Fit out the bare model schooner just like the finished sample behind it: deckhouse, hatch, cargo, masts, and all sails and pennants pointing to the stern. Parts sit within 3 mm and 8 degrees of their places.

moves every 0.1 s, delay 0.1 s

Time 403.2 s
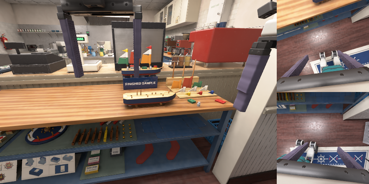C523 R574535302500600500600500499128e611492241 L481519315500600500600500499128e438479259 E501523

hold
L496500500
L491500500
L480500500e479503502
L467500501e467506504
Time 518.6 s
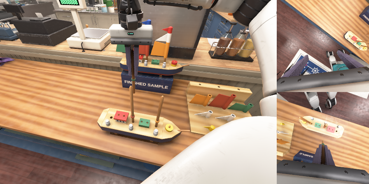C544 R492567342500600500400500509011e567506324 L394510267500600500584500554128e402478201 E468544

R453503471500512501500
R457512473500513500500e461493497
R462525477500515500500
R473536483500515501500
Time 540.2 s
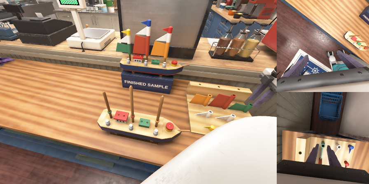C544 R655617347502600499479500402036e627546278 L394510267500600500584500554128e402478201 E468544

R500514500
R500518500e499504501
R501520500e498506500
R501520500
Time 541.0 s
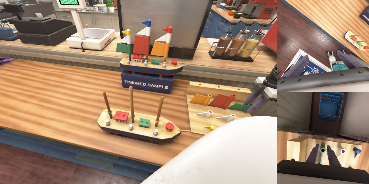C544 R655630347502600499478499402036e626548279 L394510267500600500584500554128e402478201 E468544

R500500500
R500500500500500500464
hold
hold
hold
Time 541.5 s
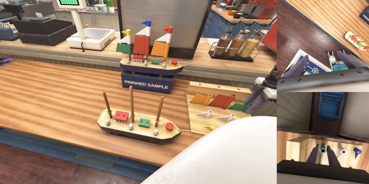C544 R655630347502600499478500402020e626548280 L394510267500600500584500554128e402478201 E468544

R500499500
R500494500
R500486500
R500473500
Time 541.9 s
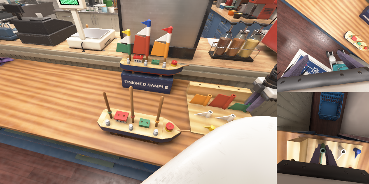C544 R655628347502600499478500402020e626547279 L394510267500600500584500554128e402478201 E468544

R500462499e502497494
R500453499e501496495
R499447500e500494501
R495446502
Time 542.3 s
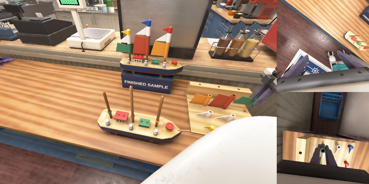C544 R655613347502600500478500402020e627546277 L394510267500600500584500554128e402478201 E468544

R488449504
R475458508
R462468511500500500500
R452482514
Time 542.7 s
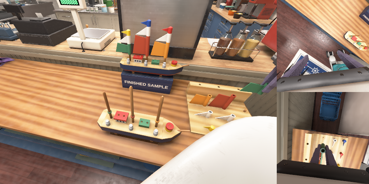C544 R650592349502600500478500402020e627543279 L394510267500600500584500554128e402478201 E468544

R448493515
R446499515
R446500516
R446500516
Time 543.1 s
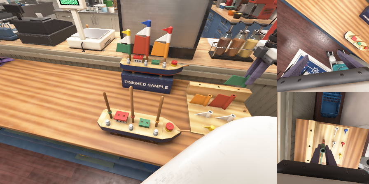C544 R625587356503600500478500402020e625540285 L394510267500600500584500554128e402478201 E468544

R446500516
R447500515
R447500514
R446499512500500502500
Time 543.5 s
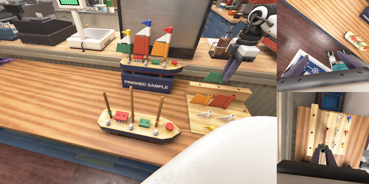C544 R602587363503600500478500402020e620537294 L394510267500600500584500554128e402478201 E468544

R446498510
R446496507
R445495504
R445494502
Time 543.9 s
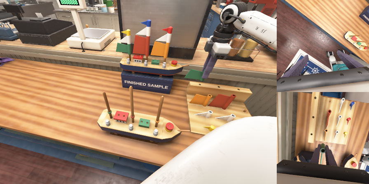C544 R581586366502600499478500402020e614535302 L394510267500600500584500554128e402478201 E468544

R445494499e479489520
R446493496e479490520
R446490493e477490519
R447491490
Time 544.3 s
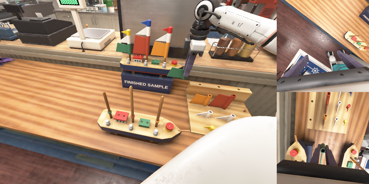C544 R557583366502600500478500402020e605531312 L394510267500600500584500554128e402478201 E468544

R448489488
R449489484
R449488482
R450487480
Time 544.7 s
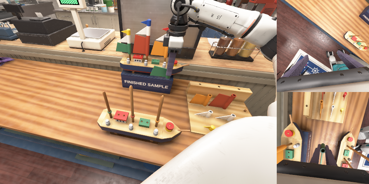C544 R531578360502600500478500402020e590525322 L394509267500600500584500554128e402478201 E468544

R451487479500500501500
R453486477
R454485475
R453485474e467485507
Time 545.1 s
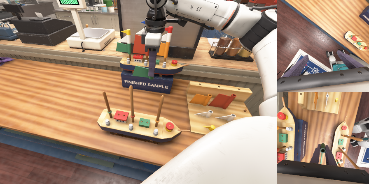C544 R510572350501600500478500402020e576521327 L394509267500600500584500554128e402478201 E468544

R453486474
R454486474500500501500
R454485474
R454486474
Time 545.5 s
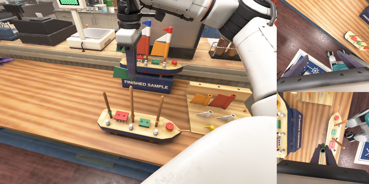C544 R489566338501600500478500402020e559515329 L394510267500600500584500554128e402478201 E468544

R454489474
R459497477
R466505481
R479511489
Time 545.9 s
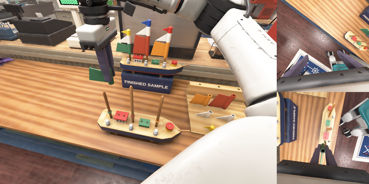C544 R472562329501600500478500402020e545512327 L394510267500600500584500554128e402478201 E468544

R492512496
R498508499
hold
hold
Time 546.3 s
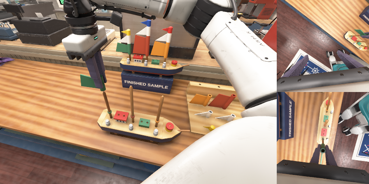C544 R466566325500600500478500402020e540513327 L394510267500600500584500554128e402478201 E468544

hold
R501504500e501498500
R500508500500501499500
R499510500
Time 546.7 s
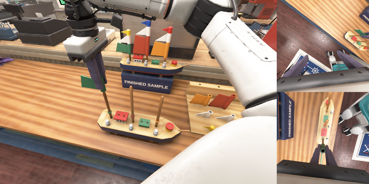C544 R466568325501600500478500403020e540513327 L394510267500600500584500554128e402478201 E468544

R500511500
R501516500
R501523500
R500530500
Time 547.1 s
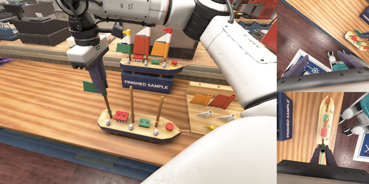C544 R467576326501600500477500403020e540517328 L394510267500600500584500554128e402478201 E468544

R500535500
R500536500500500501500
R500536500
R501533500
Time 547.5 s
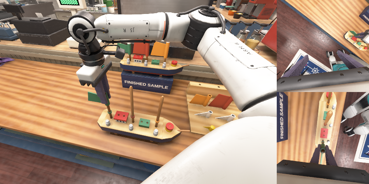C544 R467589325501600500477500403020e541522330 L394510267500600500584500554128e402478201 E468544

R500529500
R500520500
R500511500
R500505500
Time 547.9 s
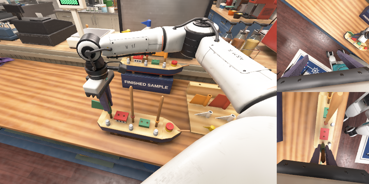C544 R467600325501600500477500403020e541528330 L394510267500600500584500554128e402478201 E468544

hold
hold
hold
R500501500500500500513
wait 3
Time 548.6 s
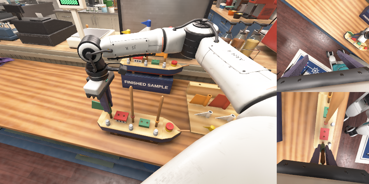C544 R467601325500600500477500403025e541529331 L394510267500600500584500554128e402478201 E468544

hold
R500499500
R500496500
R500492500
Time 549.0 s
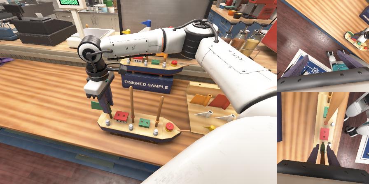C544 R467600325500600500478500403033e541529331 L394510267500600500584500554128e402478201 E468544

R500485500
R500476501
R500470501
R499467500
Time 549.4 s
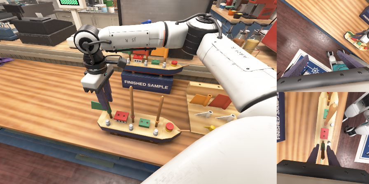C544 R467593326500600500477500403033e542526330 L394510267500600500584500554128e402478201 E468544

R500466499e498481496
R500465500
R500465500
R500465500
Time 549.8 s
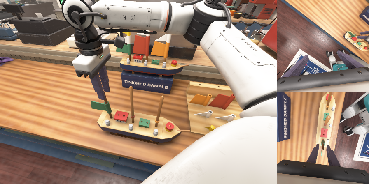C544 R467575326500600500478500403033e541517328 L394510267500600500584500554128e402478201 E468544

R500464500
R500465500
R500471500
R500480500
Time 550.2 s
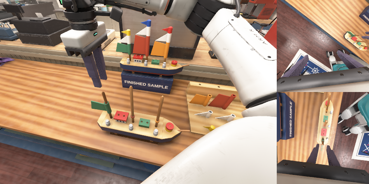C544 R467561326500600500478500403033e540511326 L394510267500600500584500554128e402478201 E468544

R500490500
R500496500
hold
hold
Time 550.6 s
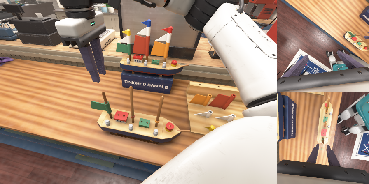C544 R467558325500600500477500403033e539509325 L394510267500600500584500554128e402478201 E468544

hold
B499500504
B495500515
B490500531
R499500498 L499500497 B485499547
